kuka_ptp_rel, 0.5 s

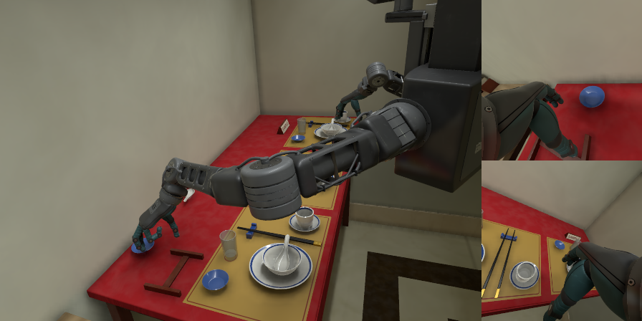R joints 36 52 -29 133 42 -98 50, 470 -222 937, 0 0 -100, 100 0 0, 96, tips 15 -12 123, 21 106 124, 4 106 125, -13 107 122. L joints 48 91 -62 92 53 -71 89, 447 692 841, 1 -2 -100, -24 -97 1, 85, tips 15 3 124, 24 -96 126, 7 -97 125, -10 -40 66. Torso joints 253. Base. Camera -333 905 1435, 74 -51 -44, -60 -79 -11

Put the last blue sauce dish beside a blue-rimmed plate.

R: PTP_REL {A1 -0.04, A2 0.00, A3 -0.02, A4 0.07, A5 -0.02, A6 -0.02, A7 0.06}
L: PTP_REL {A1 4.82, A2 -14.80, A3 3.68, A4 -19.23, A5 -5.20, A6 -1.40, A7 -9.73}
L: GRIP(85.0)
